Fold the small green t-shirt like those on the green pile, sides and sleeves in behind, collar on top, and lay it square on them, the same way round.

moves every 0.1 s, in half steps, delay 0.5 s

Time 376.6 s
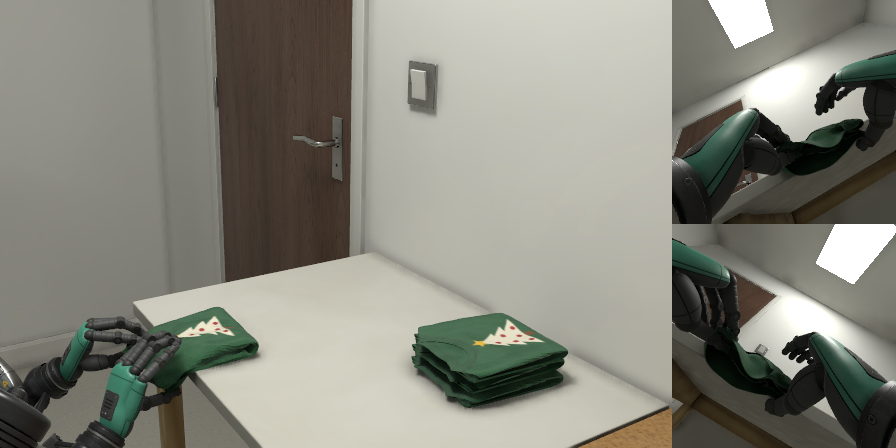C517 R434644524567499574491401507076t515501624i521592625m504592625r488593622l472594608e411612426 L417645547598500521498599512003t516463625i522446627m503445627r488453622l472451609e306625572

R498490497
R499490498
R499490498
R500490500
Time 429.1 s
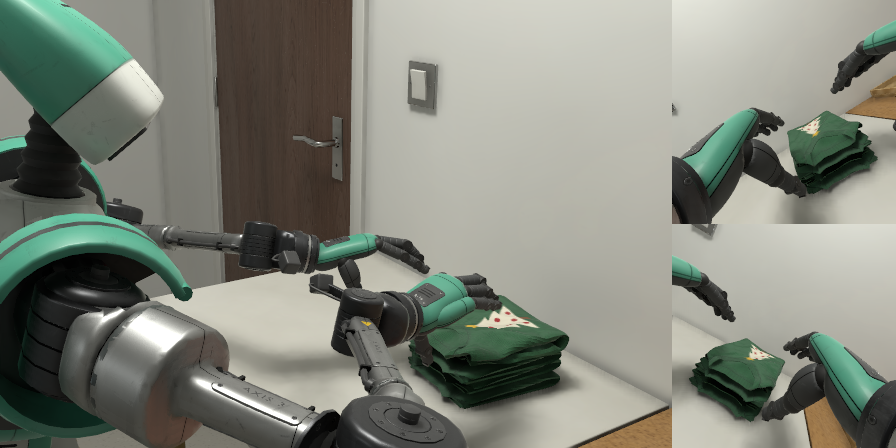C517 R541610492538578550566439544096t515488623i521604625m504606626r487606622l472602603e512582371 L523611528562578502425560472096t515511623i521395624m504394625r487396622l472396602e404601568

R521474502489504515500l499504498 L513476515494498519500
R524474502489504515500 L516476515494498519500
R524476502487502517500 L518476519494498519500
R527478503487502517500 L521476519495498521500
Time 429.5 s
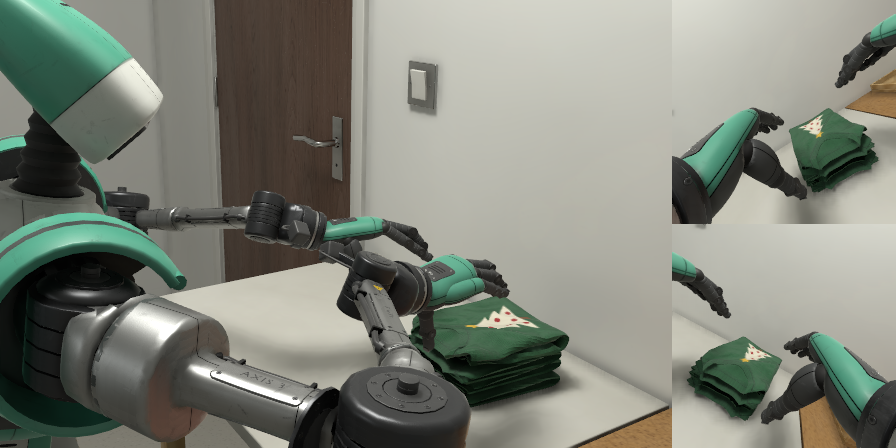C517 R543604491531584543572449548096t515488623i521604625m504606626r487607622l473601604e513577372 L524605530553585501420551469096t515512623i521395624m504394625r487393622l472396602e409596569

R531478505486502518500 L522478521495498521500
R532478507486502518500 L522478521494498522500
R534478505487502519500e509472533 L525480524494498522500
R534482505487502519500 L525482521494498522500e541470488
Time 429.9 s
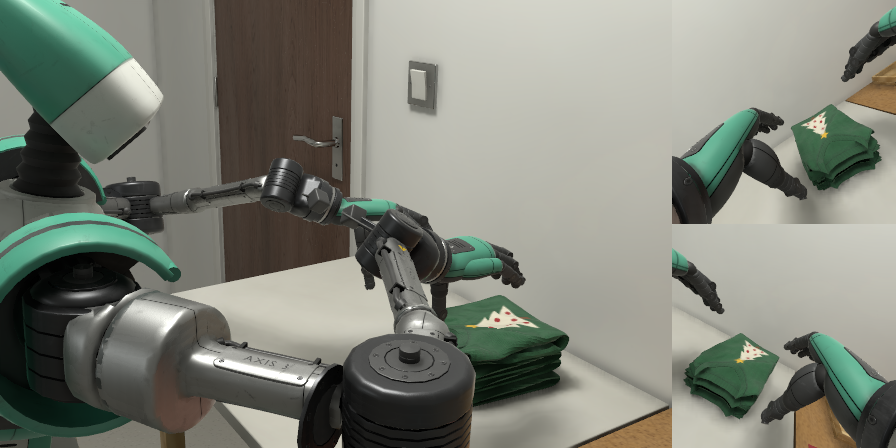C517 R547600491523590537577460549096t515488623i521604625m504606626r487607622l472604602e514572376 L526601533542591498414539466096t515512623i521395624m504394625r487393622l472396602e416592569

R520488503 L517488513496500515500
R506494501497500502500
hold
L497498500
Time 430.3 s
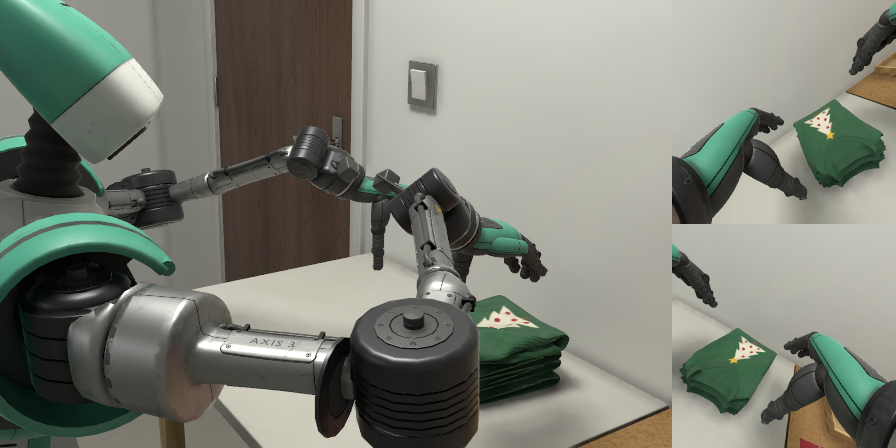C517 R554595492509596525583479552096t515488623i521604625m504606626r487607622l472605602e517567383 L531596538525597493409521463096t515512623i521395624m504394625r487393622l472396602e425587567

hold
hold
hold
hold
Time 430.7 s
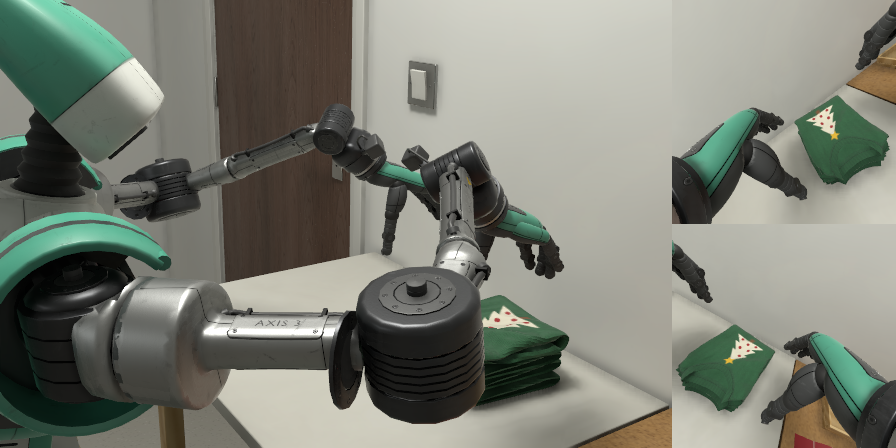C517 R556594492504598521584485552096t515488623i521604625m504606626r487607622l472605602e517565386 L533595539518598491408514463096t515512623i521395624m504394625r487393622l472396602e429584566

hold
hold
hold
hold
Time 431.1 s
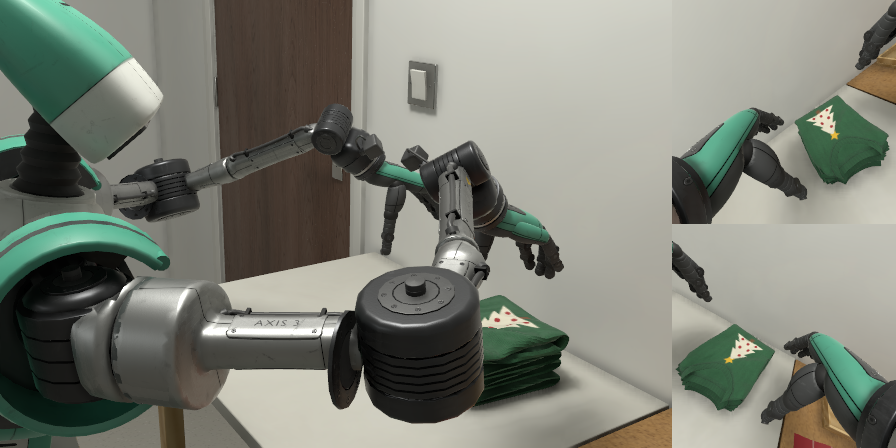C517 R556594492504598521584485552096t515488623i521604625m504606626r487607622l472605602e517565386 L533595540518598491408514463096t515512623i521395624m504394625r487393622l472396602e429584566

hold
hold
hold
hold
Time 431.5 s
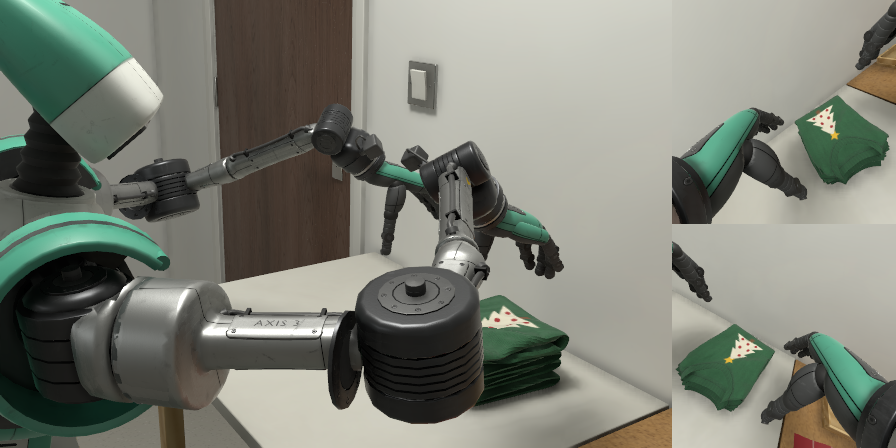C517 R556594492504598521584485552096t515488623i521604625m504606626r487607622l472605602e517565386 L533595540519598491408514463096t515512623i521395624m504394625r487393622l472396602e429584566

hold
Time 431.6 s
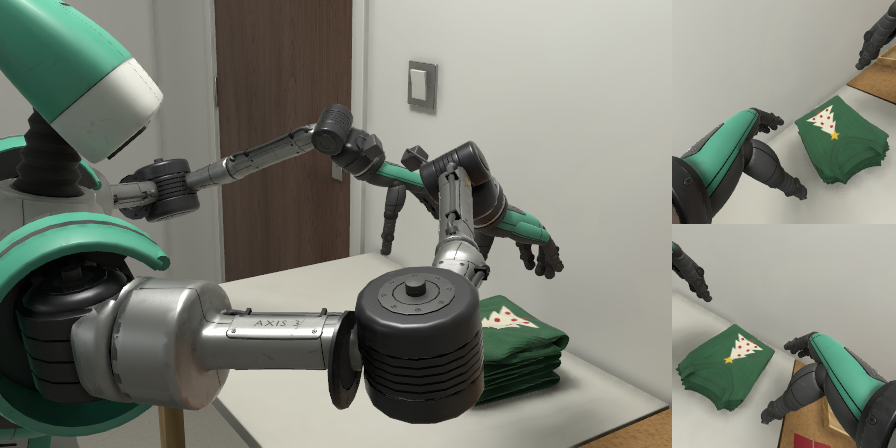C517 R556594492504598521584485552096t515488623i521604625m504606626r487607622l472605602e517565386 L533595540519598491408514463096t515512623i521395624m504394625r487393622l472396602e429584566

hold
hold
hold
hold
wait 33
done
